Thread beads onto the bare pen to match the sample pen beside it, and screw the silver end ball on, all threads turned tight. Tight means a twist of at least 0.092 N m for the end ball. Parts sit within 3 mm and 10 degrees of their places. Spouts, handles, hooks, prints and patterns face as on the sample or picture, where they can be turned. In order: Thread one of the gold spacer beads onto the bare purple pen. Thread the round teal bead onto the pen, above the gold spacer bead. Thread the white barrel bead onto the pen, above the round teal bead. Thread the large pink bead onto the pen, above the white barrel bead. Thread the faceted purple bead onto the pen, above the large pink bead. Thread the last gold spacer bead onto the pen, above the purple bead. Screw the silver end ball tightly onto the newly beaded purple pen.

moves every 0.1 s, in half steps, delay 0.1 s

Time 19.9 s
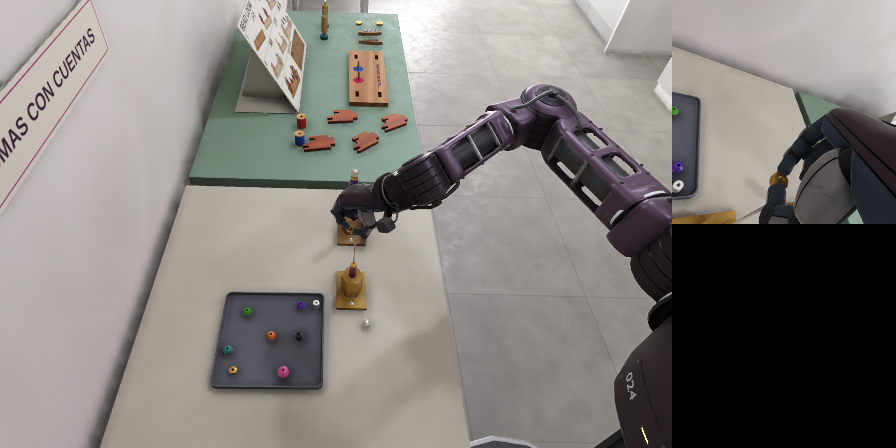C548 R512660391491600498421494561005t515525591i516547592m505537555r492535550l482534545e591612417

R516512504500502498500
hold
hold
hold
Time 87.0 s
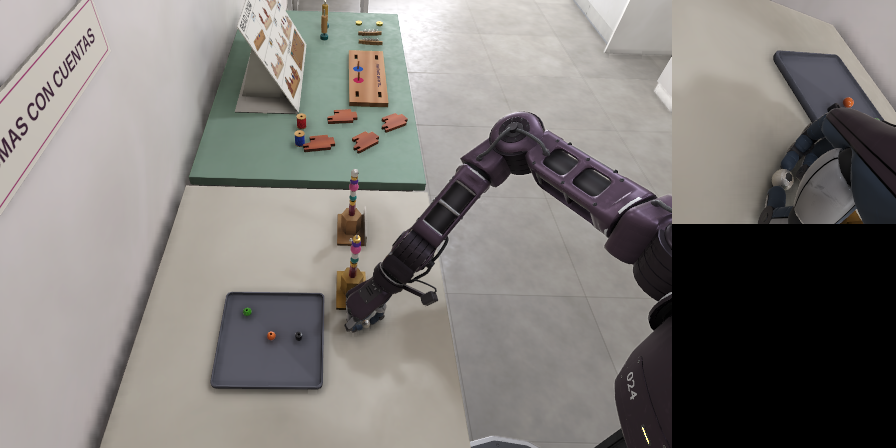C548 R518708369503600501410503456009t514522591i515551592m505537562r492534555l483533550e581626413

Ri500495500
Ri501495500
R500498500i501495500
R500494498t500503499i500499499
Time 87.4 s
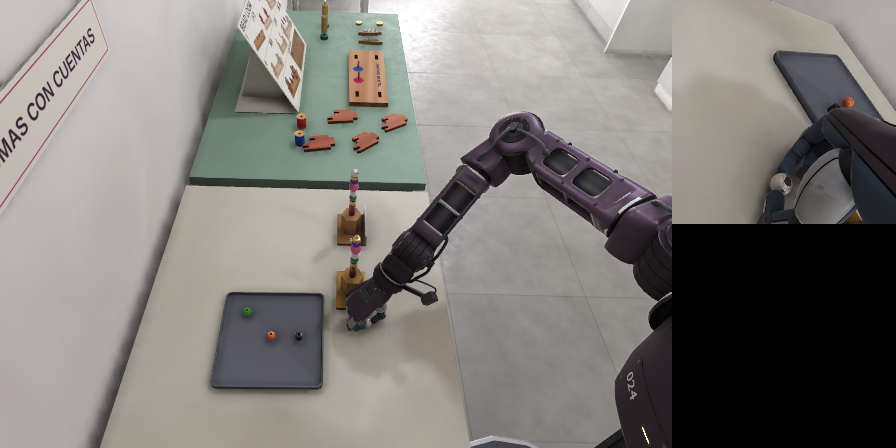C548 R518708369503600501410503456009t514520591i516546592m505537562r492534555l483533550e581626413

R502486496500498500500t500506498i500498497m500500498r500500498l500500498
R504474494500496500500m500500497
R506452490500492500500t500505498i501495497r500500497l500500498
R508430484500488500500t500503499m500500497l500500498
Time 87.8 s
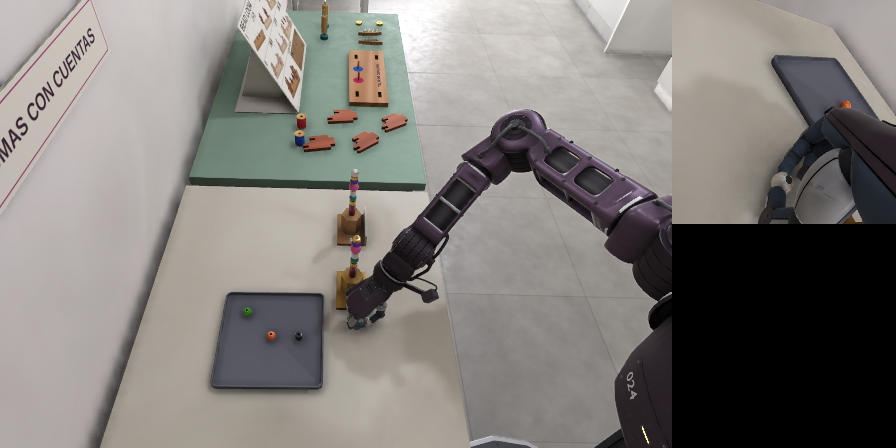C548 R518705369503600501411503454006t514524590i515547592m506537560r492534554l482533548e582623413

R510408474500486500500r500500498
R515398466500484500500i501493497m500500497r500500498l500500498
R519394458500482500500t500503498r500500498
R521398452500482500500m500500497r500500498l501501498e512454500
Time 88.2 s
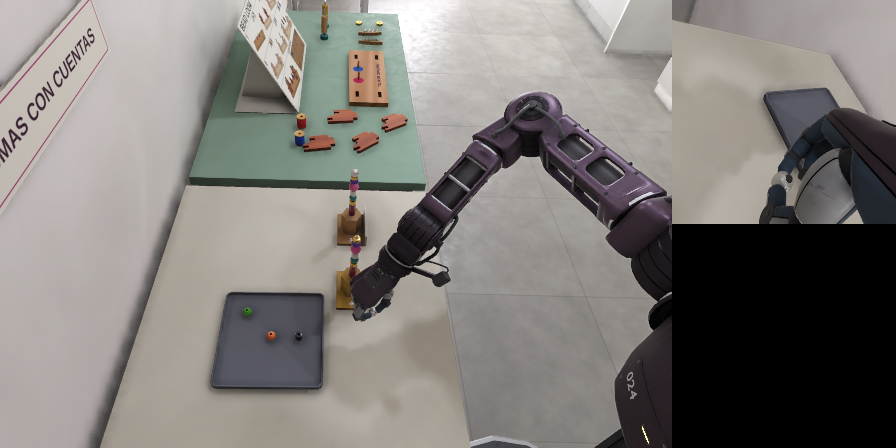C548 R520686364502600502416503445005t515524591i515547592m506537557r492534551l482533546e586614415

R523398450500482500500r500500498e508452496
R523398446500482498500
R525404442500482498500m500501498r499501498l500500498
R527412440500484500500
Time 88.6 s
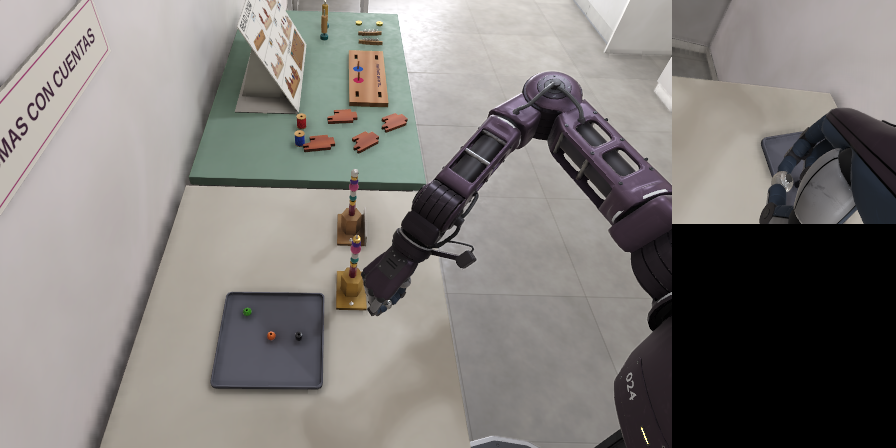C548 R525666354502600502424503436005t515525591i515547593m506537554r492534549l483534545e587605414

R529432436500486500500
R529456434500486500500
R523480446500490498500
R515494464500494498500
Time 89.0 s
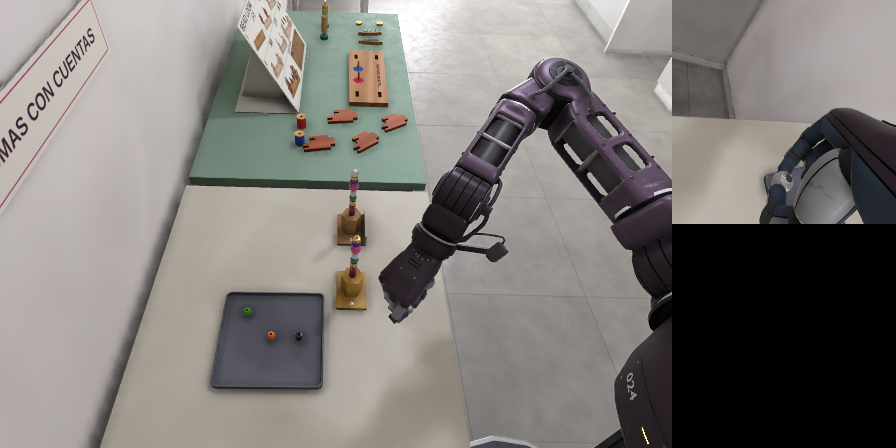C548 R530654342502600503431503428005t515525591i515547593m506538553r491534548l482534543e584599411

R508500482
R504500492
hold
hold
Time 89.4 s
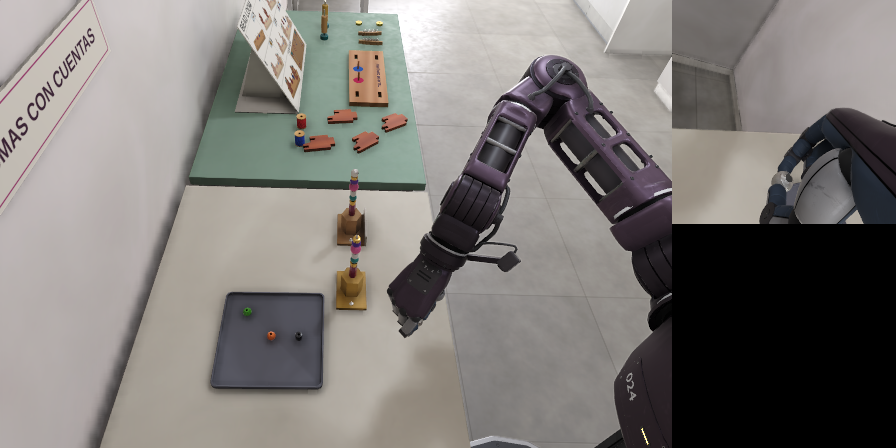C548 R532654339502600503432504427005t515525591i515547593m506538553r491534548l482534543e582599410

B500498501
B502492504
B504482508
B507472512
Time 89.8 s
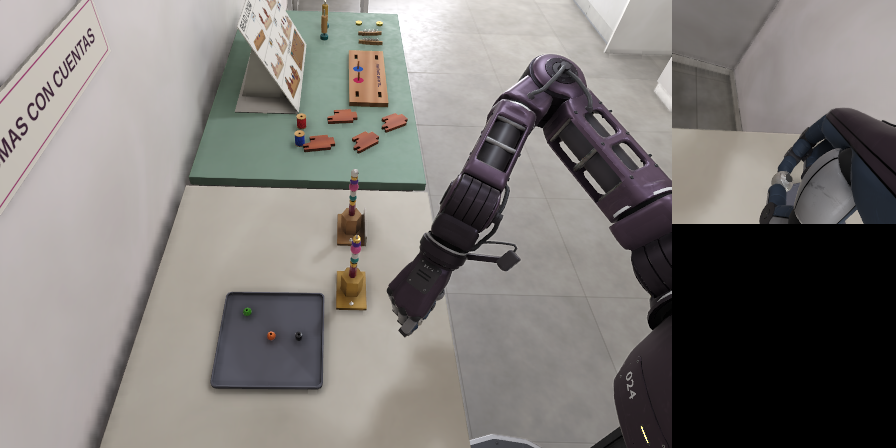C548 R531654341502600503432504426005t515525591i515547593m506538553r491534548l482534543e581599413

B509463516
B511456519
B512450522
B513445524
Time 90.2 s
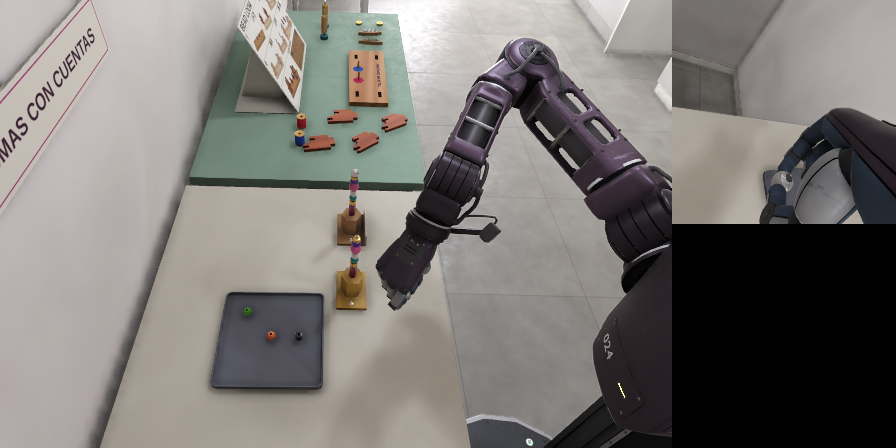C548 R527654354502600503437504423005t515525591i515547593m506538553r491534548l482534543e573599429

B514443526
B515441527
B515440527
B515441526
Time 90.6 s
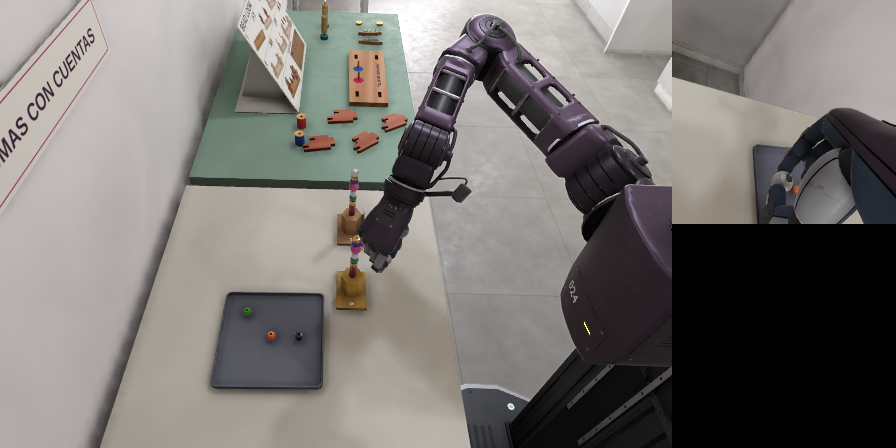C548 R520654372502600503443504418005t515525591i515547593m506538553r491534548l482534543e561599449

R500500498 B514445525
B513449523
Rt500502499i502492495r500501499l500501500 B511454520
B509462517
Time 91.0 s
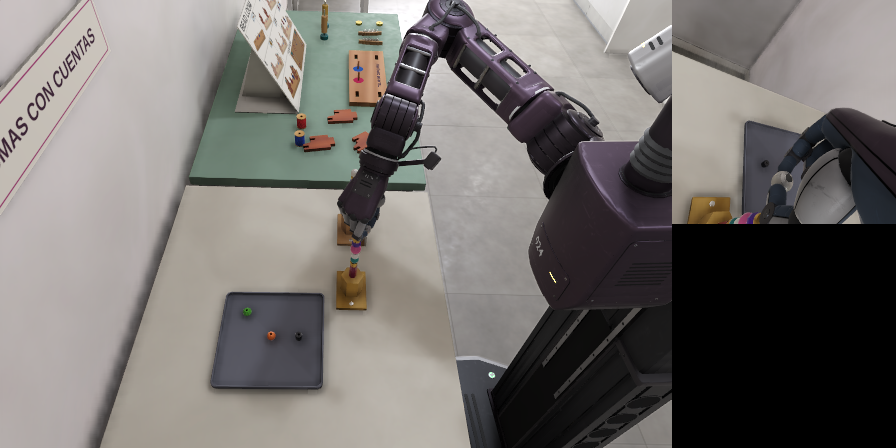C548 R513654387502600503449504414005t515525591i515547593m506538553r491535548l482534543e548599467

B507471513
B505479509
B502488505
hold
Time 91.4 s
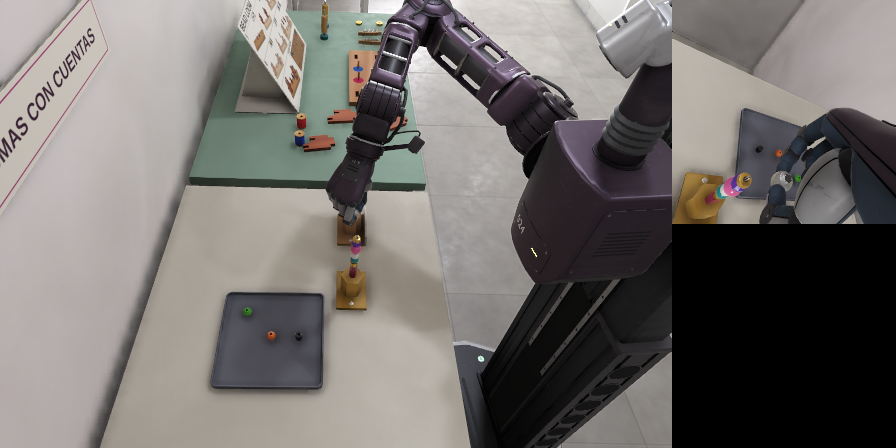C548 R509654394502600503451504413005t515524591i517547592m506538553r491535547l482535543e542599474

hold
hold
hold
hold
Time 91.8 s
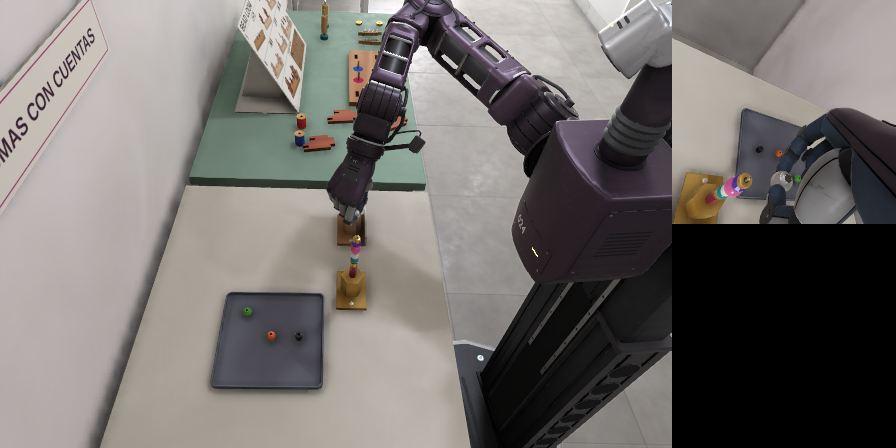C548 R510654393502600503451504413005t515524591i517547592m506538553r491535547l482535543e542599474

hold
hold
hold
R502506498
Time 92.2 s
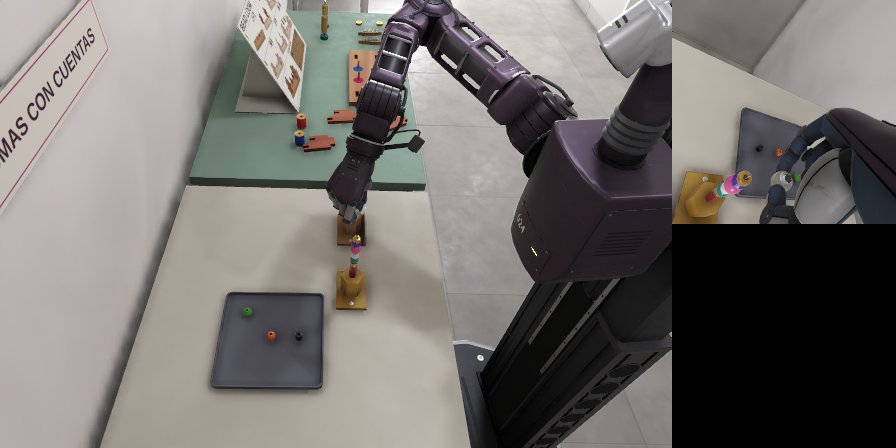C548 R510654393502600503451504413005t515524591i517547592m506538553r491535547l482535543e542599474

R502516500
R502530500
R500536498
R500532498
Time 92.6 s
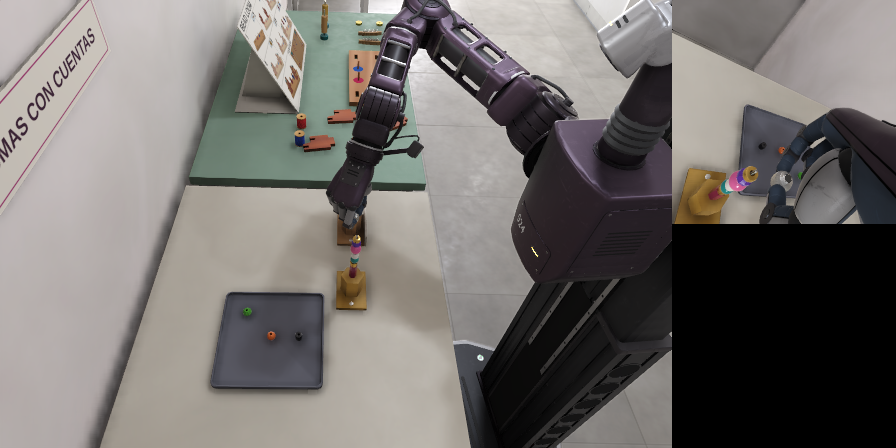C548 R510659394502600503451504413005t515524591i517547592m506538553r491535547l482535543e541601474

R500524498
R502512498
R502504498
hold
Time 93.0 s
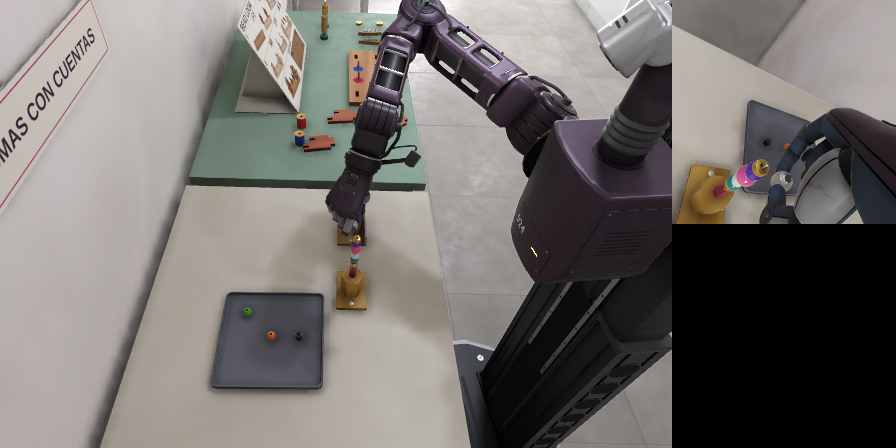C548 R510662394502600503451504413005t515524591i517547592m506538553r491535547l482535543e541603474

hold
R502500496
R504500494
R506498490
R506498488
R504498486
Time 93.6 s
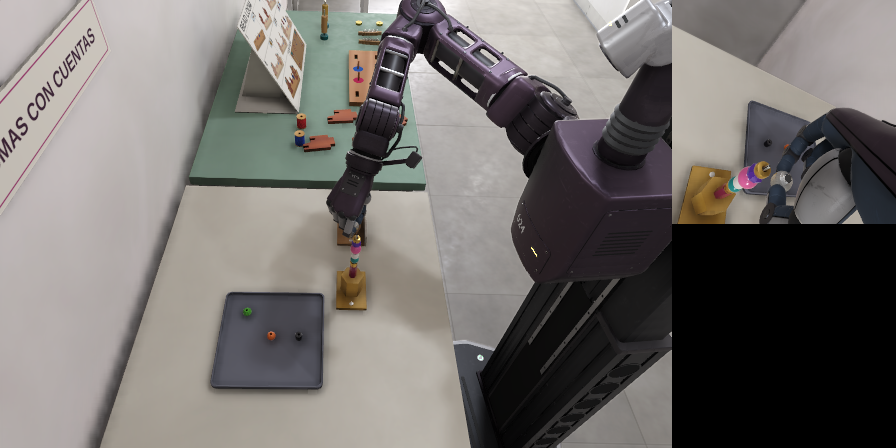C548 R510662393502600503451504413005t515524591i517547592m506538553r491535547l482535543e540603474

R504500488
R506500488
R506500488
R504502490
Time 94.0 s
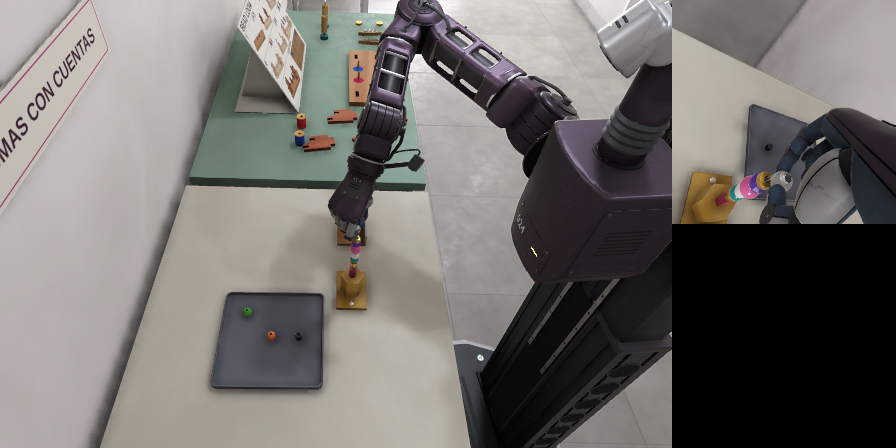C548 R511662391502600503451504413005t515524591i517547592m506538553r491535547l482535543e539602472

R502506492
R502508496
R502506498
R502504498
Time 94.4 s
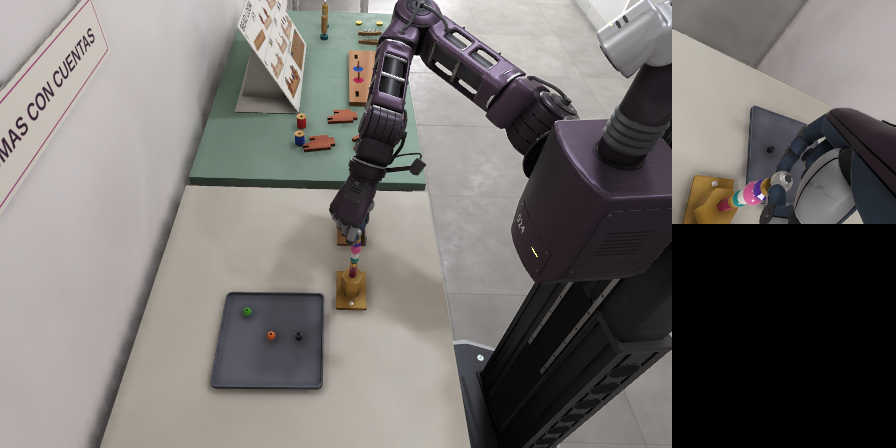C548 R511663390502600503451504413005t515524591i517547592m506538553r491535547l482535543e538603472

R502504498t501502498i500493496r500501500
R502506498
R502506498
hold
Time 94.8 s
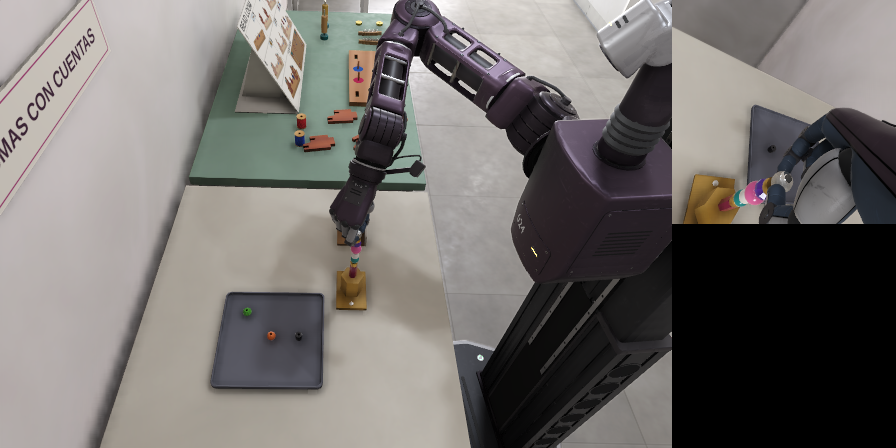C548 R511664390502600503451504413006t515524591i515547592m506538553r492536547l482535543e538603472

R502502498
hold
hold
R500502500502508500500
R500500500502514500500
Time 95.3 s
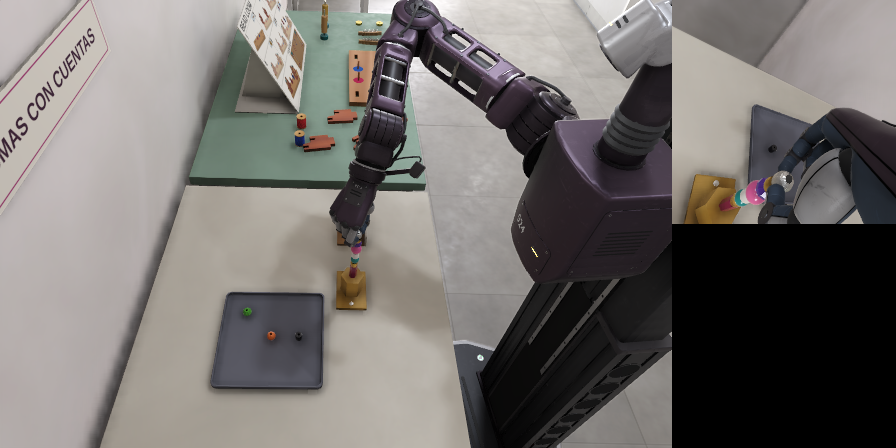C548 R511665390502600503450504414006t516524591i515547592m506538553r492536547l482535543e537603471

R500500498502522500500e496492494
R500500498502530498500
R498502498504542496500
R498502500506552494500
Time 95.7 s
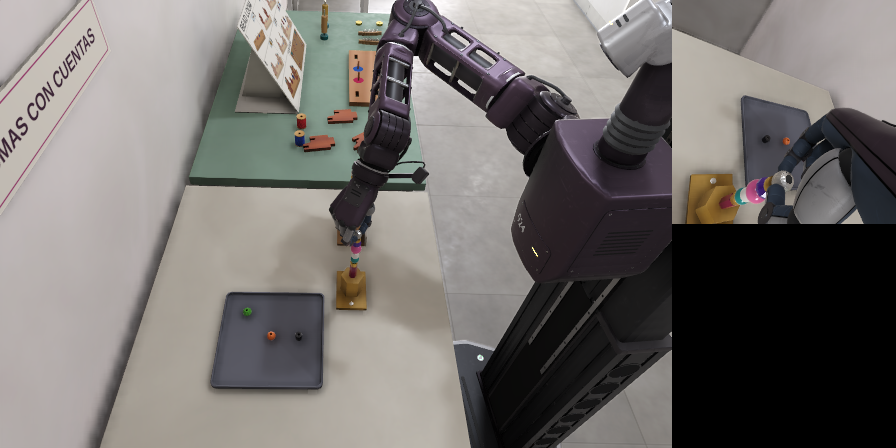C548 R511665390504600504433506426006t516524591i515547592m506538553r492536547l482535543e536602470

R498502500506564494500
R498500500506574492500e473484460
R500500500504584492500e469472448
R502500500504590494500e471446432
